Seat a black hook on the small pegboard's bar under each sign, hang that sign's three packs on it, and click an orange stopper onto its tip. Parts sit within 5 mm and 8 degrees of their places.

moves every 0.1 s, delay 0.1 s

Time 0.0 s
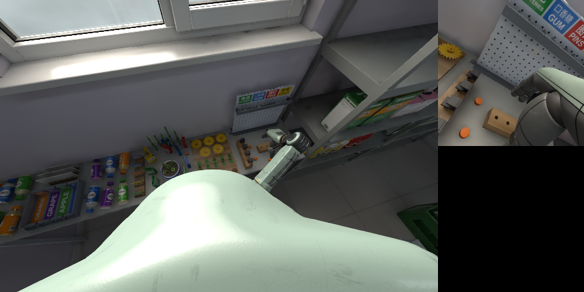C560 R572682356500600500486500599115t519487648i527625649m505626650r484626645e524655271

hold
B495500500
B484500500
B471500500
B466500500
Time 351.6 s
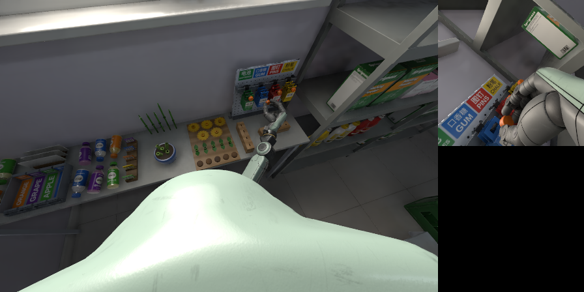C560 R567635392471497596595487528014t519539648i531572650m507572649r486551567e507660258

hold
hold
hold
R500500502500500501500
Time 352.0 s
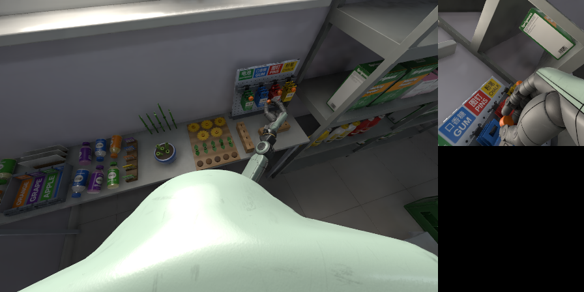C560 R567635392473496596596488527014t519539648i531572650m507572649r486551567e508660259

R499500504500501503500
R497499507499501505500
R496499509499502506500
R496499510499502507500
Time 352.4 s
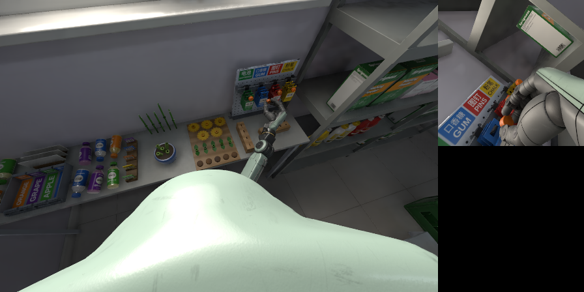C560 R567635394474495596596492526014t519539648i531572650m507572649r486551567e508660260

R496499511499502508500
R497498512499502507500
R497498512499502507500
R497499510499502505500
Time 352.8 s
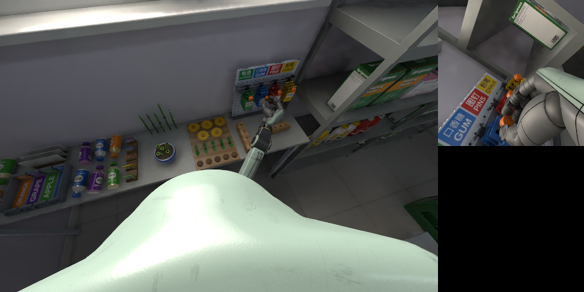C560 R565634399477494597597503523014t519539648i531572650m507572649r486551567e508660263

R497499508
R498500508
R498500508
R498500506
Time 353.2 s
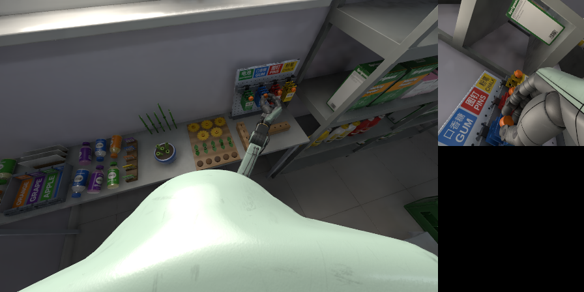C560 R564634402479494598597507521014t519539648i531572650m507572649r486551567e509659266

R498500505
R499500505
hold
hold
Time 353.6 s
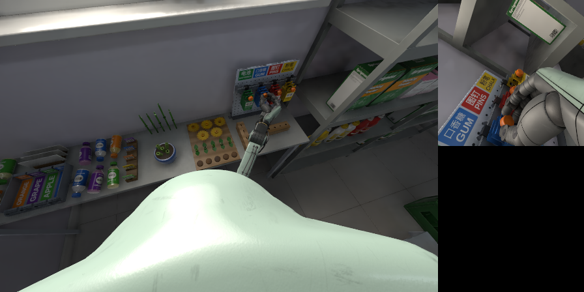C560 R564634404479494598597507521014t519539648i531572650m507572649r486551567e509659267

hold
R500501503
R500501500
R501501498
R502500498
R502500497
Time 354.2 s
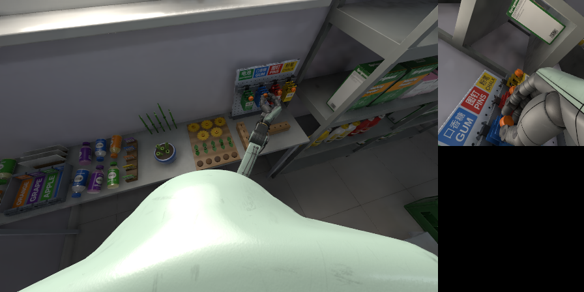C560 R564634403479494598597507521014t519539648i531572650m507572649r486551567e509659266

R501500497
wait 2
Rt500507498i499496498m500497499
Rt500501500i500499500m500499500
Rt500499500i500501500m500501500
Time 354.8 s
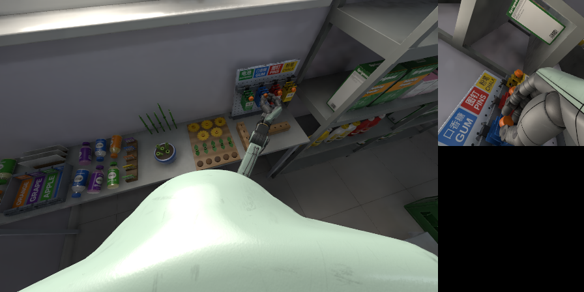C560 R564634403479494598597507521015t519538648i530573650m507572649r486551567e509659266

hold
Rt500500499i500501500m500501500
Rt500499500i500502500m500502500
Rt500495500i500505500m500505500r500500501
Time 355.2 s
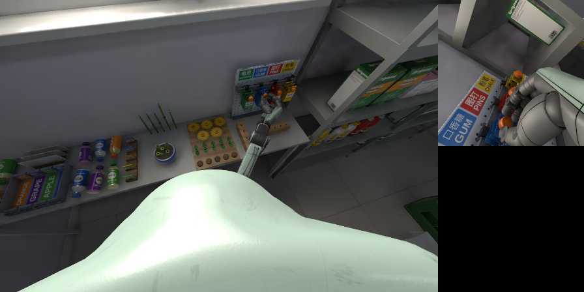C560 R565634402479494598597507521018t519536648i531574650m507574649r486551567e509659266

Rt500493500i500508500m500507500r500498506
Rm500506500r500497508
Rt501498501r500497508
Rr500499506
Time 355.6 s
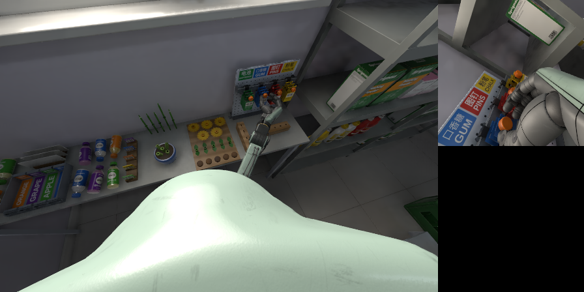C560 R565634402479494598597507521032t519530648i531581650m508581649r487549574e509659265

Rm501501501r500500504
R500500498r500501503
R501500495
R502500490r500500501
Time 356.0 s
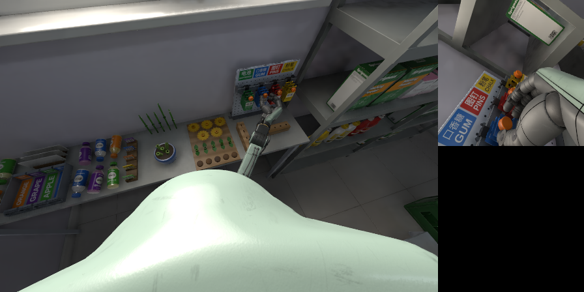C560 R565634402479494598597507521033t520530649i531582650m508582650r487548579e509659265

R504501484
R506501477
R507501471
R509500467
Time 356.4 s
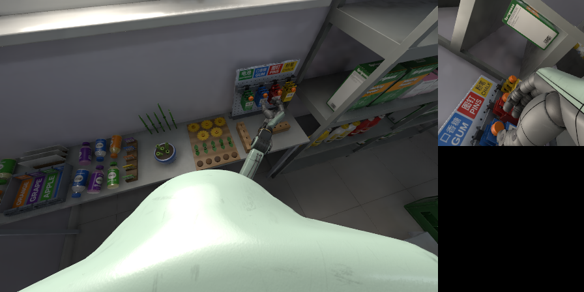C560 R567635393479494598597508521033t520530649i531582650m508582650r487548580e507660260

R510500465
R509500469
R506499477
R503499486
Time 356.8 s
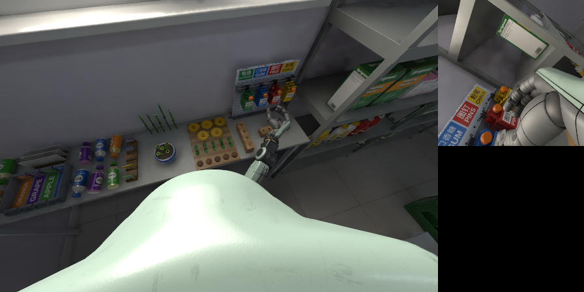C560 R571635379479494598597508521033t520530649i531582650m508582650r487548580e503661251

hold
hold
R501500501
hold
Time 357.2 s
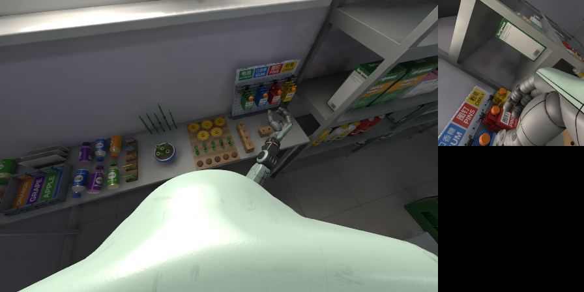C560 R571635377479494598597507521033t520530649i531582650m508582650r487548580e502662249

R500500500
Rt505502500i501505501m500501500
Rt534518497i502527500m500514503r500499508
Rt556541482i503557490m500552502r498510540
Rt555561462i503573473m498574491r494560563
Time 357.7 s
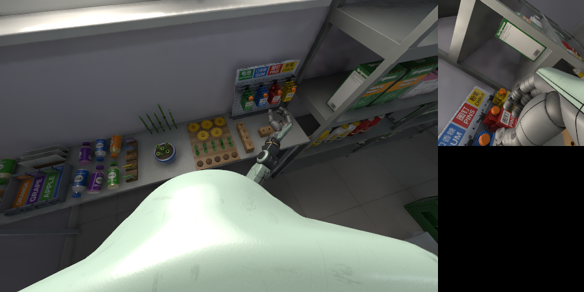C560 R571635377479494598597507521035t530534649i532591651m509586651r487548581e502662249

Rt524569449i501556471m497579470r491612536
Rt494555457i500529478m497549471r493612494
Rt485532475i500512488r497567472
Rt491511491i501504496m500504496
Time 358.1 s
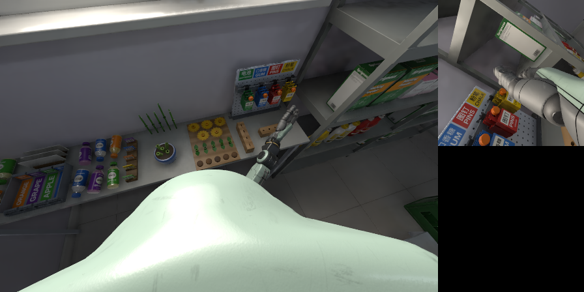C560 R571635377479494598597507521041t583610598i534665623m506676630r478651635e502662249

Rt498495507i502494506m500477517r501493505
Rt491486517i502477519m500409522r504435527
Rt481479520i502471522m501374478r508384498
Rt470479515i502478515m501402434r508393447
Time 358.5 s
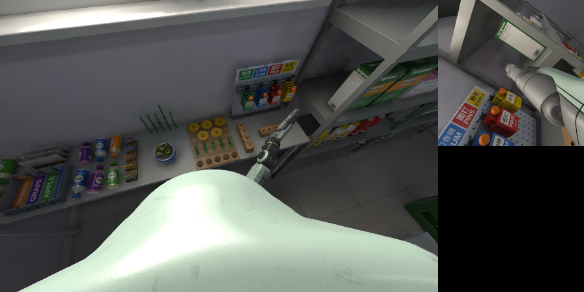C560 R571635377479494598597507521019t571615599i536660627m506646647r479652634e502662249

Rt477486507m501459437r504441432
Ri500490505
Rt497497501m500500492r501499487
Rt501498501m500501494r500501493
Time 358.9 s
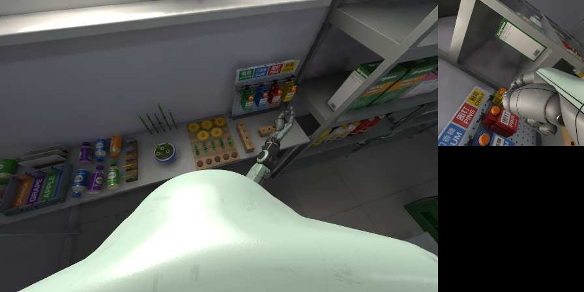C560 R571635377479494598597507521000t541595613i538637643m507547583r487544579e502662249

Rt501498501i493515492r500501495
Ri494515493
Ri496515492
Ri500514491
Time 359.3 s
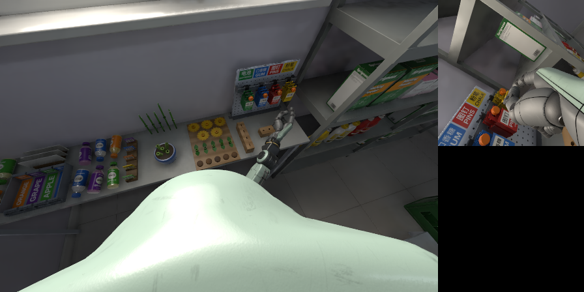C560 R571635377479494598597507521000t542593614i532644639m507548577r487545572e502662249

Ri501511492
Ri501509493
Ri501505495
hold
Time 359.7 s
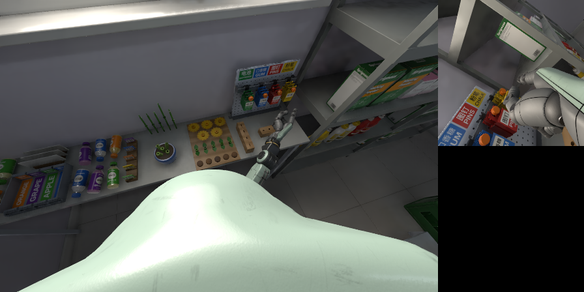C560 R571635377479494598597507521000t542593614i532657631m507548577r487545571e502662249

Ri500505495
Ri500506495
hold
Ri501505495
Ri501505495
R500499500501499501500i501505495
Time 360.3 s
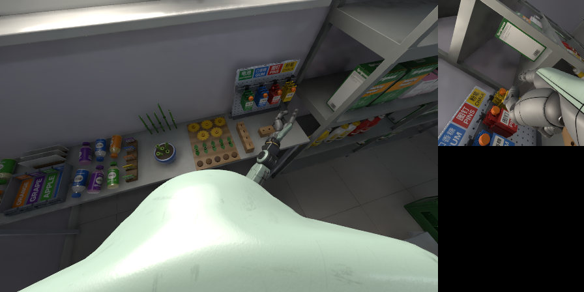C560 R571635377479494598597507521000t542593614i533662627m507548577r487545571e502662249

R500498501501498504500i500505495
R500496502502496509500
R500493504503493515500i500501499
R499490505504491520500
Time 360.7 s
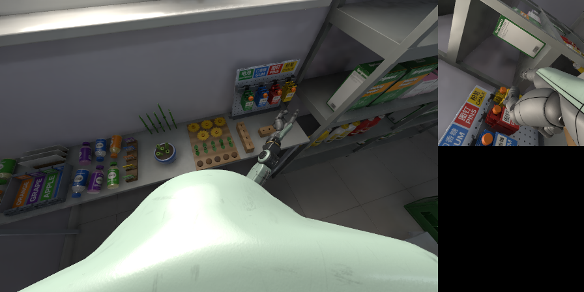C560 R571633377477490597596514525000t542593614i533667622m507548577r487545571e503662250

R499488506505489524500
R499488507505488525500
R498488508505488525500
R498488507506488526500
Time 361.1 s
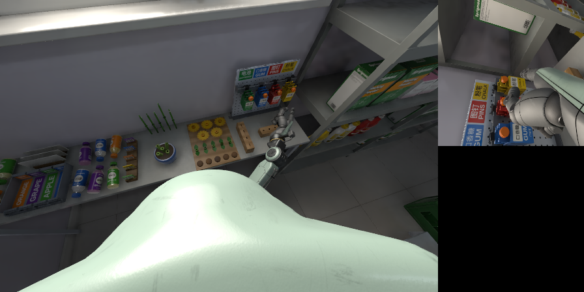C560 R570628380468473591581542541000t542593614i533668621m507548577r487545571e507661255

R498487507506488526500
R497488507505488525500
R497488507505488525500
R497488507505488525500
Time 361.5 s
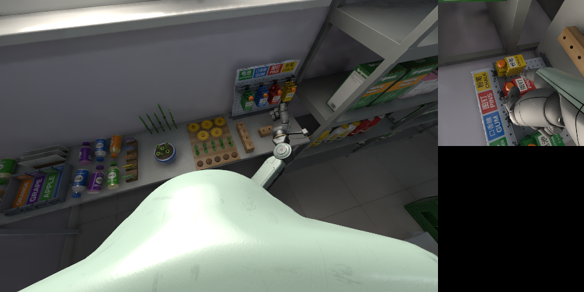C560 R569622383467452581550565558000t542593614i533668621m507548577r487545571e513660260

R497487508506488525500
R497489507505490522500
R497492505503492516500
R498495502502495509500
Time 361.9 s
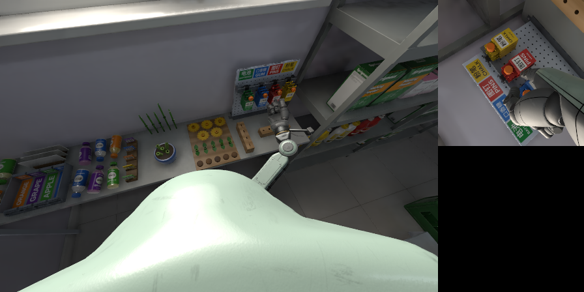C560 R568616386475435572513571569000t542593614i533668621m507548577r487545571e517658264

hold
R500500500500500501500
hold
hold
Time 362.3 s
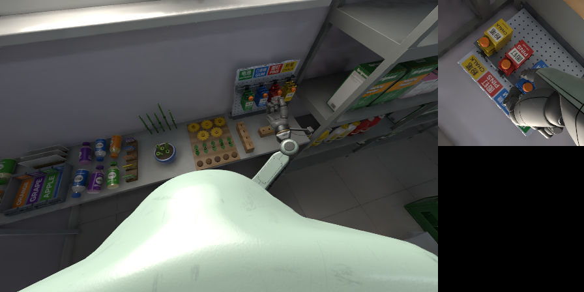C560 R568614386478431569503570571000t542593614i533668621m507548577r487545571e518658265

R500499502
R499499505
R498498510
R498497513
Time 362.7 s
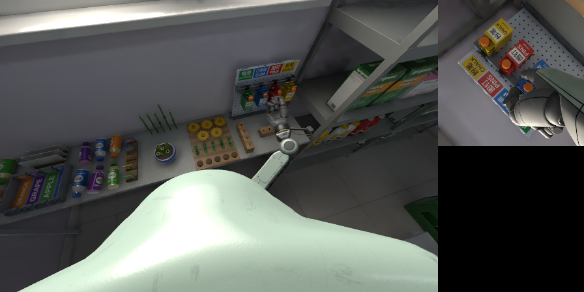C560 R568614387478431569503570571000t542593614i533668621m507548577r487545571e518658266

R498497515
R498498516
R498498516
R498498515
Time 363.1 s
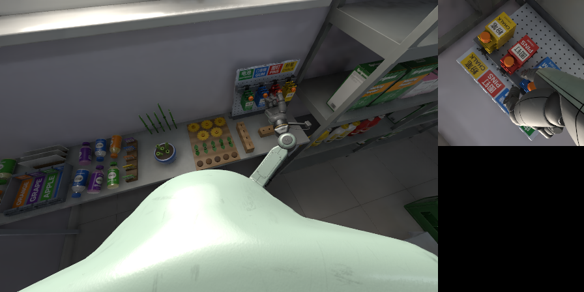C560 R567613394478431569503570571000t542593614i533668621m507548577r487545571e520656270

R498499514
R498499514
R498499515
R498498514
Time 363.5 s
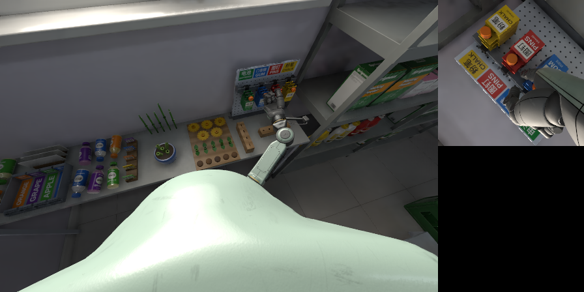C560 R566612400478431569503570571000t542593614i533668621m507548577r487545571e521655274

R499500512
R500499509
R501499505
R502500501
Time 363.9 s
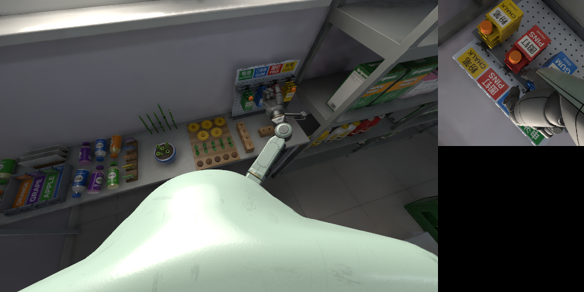C560 R566612406478431569503570571000t542593614i533668621m507548577r487545571e523653278

R503500500
R503500501
R502500501
R502500500i500500499
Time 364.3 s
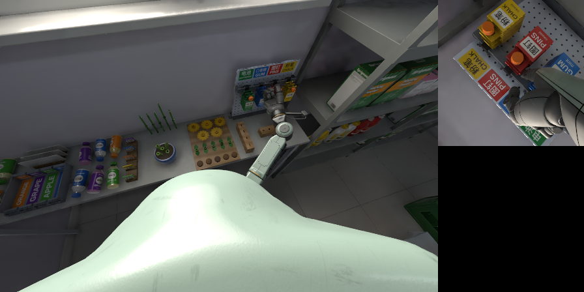C560 R566612406478431569503570571000t542593614i533668621m507548577r487545571e524653278

Ri500503497
Ri501504495
Ri501504496
Ri501504495
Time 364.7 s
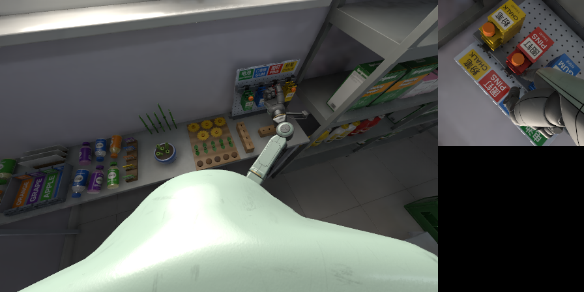C560 R567612406478431569503571571000t542593614i533668621m507548577r487545571e524653278

Ri501505494
Ri501503496
Ri501498502
Ri500494506
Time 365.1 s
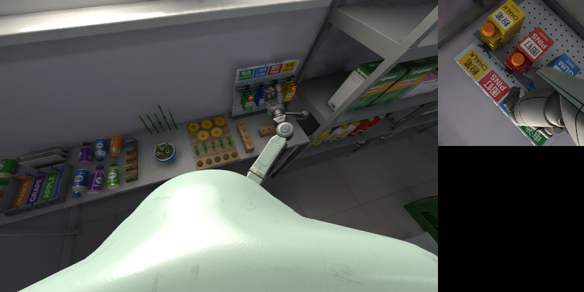C560 R567612406478431569503571571000t542593614i534673615m507548577r487545571e524653278

Ri499490510
Ri499495506
Ri499499502
Ri500501499
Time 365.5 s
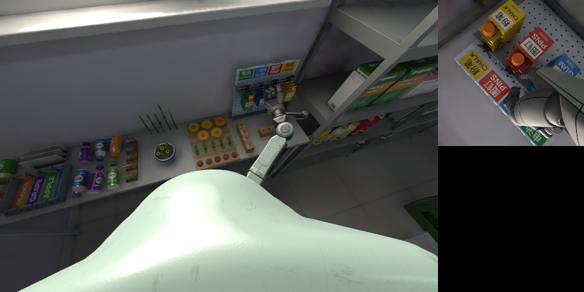C560 R567612406478431569503571571000t542593614i533664624m507548577r487545571e524653278

R499500500i500501499
Ri500503497
R497499499i500505495
R496499499i500503497
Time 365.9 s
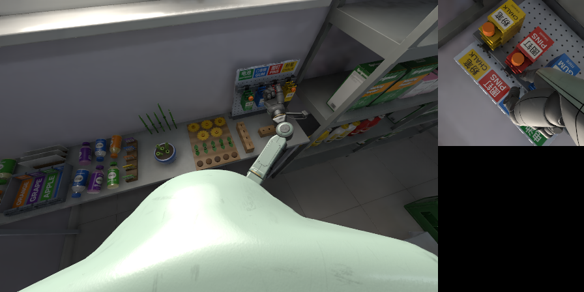C560 R567612406478431569503571571000t542593614i533664625m507548577r487545571e524653278

R497500495
R498500491
R500500488
R501499486
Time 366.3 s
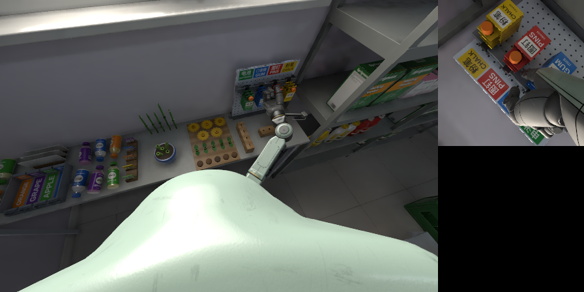C560 R566612404478432570503571571000t542593614i533668621m507548577r487545571e523654276

R501499486
R500500488
R499500492
R498500496
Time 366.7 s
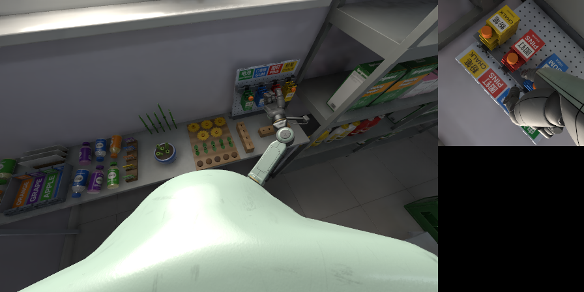C560 R566611399478432570504571571000t542593614i533668621m507548577r487545571e521655273

R497500499
R497500500
R498500499
R498500499
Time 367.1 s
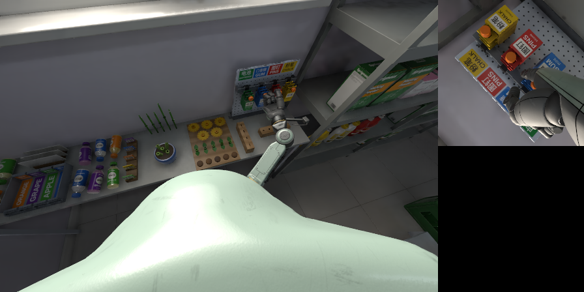C560 R565611397478431569504571571000t542593614i533668621m507548577r487545571e520656272

hold
hold
hold
hold
